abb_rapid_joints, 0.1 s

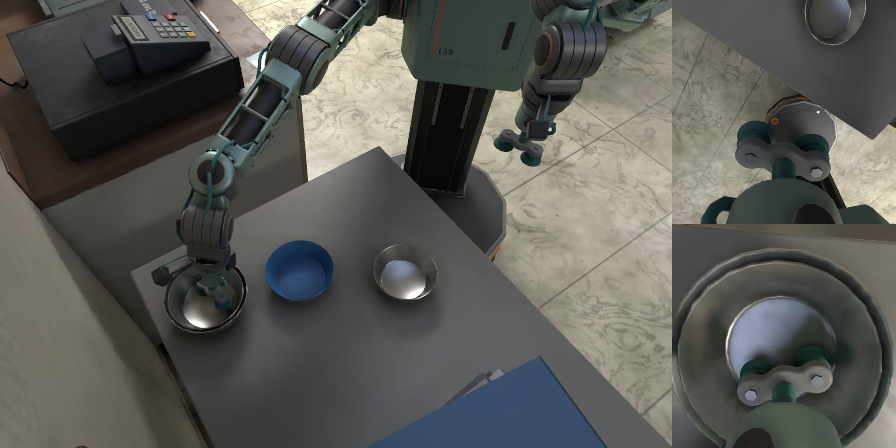R joints 104 11 -19 35 -22 -54 -148, 761 -421 17, 20 -10 -98, -42 -91 0, 40. L joints 142 7 59 84 69 -53 138, 525 63 260, 2 -6 -100, -44 -89 5, 40. Torso joints 593. Camera 1116 -110 854, -55 -12 -83, -20 98 -1
T_ROB_R: MoveAbsJ [104.0,10.9,-18.9,35.5,-22.4,-54.0,-148.4], vmax, fine, tool0;
T_ROB_R: g_MoveTo 40.0;
T_ROB_L: MoveAbsJ [141.6,7.4,58.8,84.2,69.0,-52.8,137.7], vmax, fine, tool0;
T_ROB_L: g_MoveTo 40.0;
Set_torso [592.6];

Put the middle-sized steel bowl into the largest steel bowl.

T_ROB_R: MoveAbsJ [110.0,9.3,-21.0,40.9,-24.1,-53.6,-147.5], vmax, fine, tool0;
T_ROB_L: MoveAbsJ [141.7,7.5,58.8,84.3,68.9,-52.8,137.8], vmax, fine, tool0;
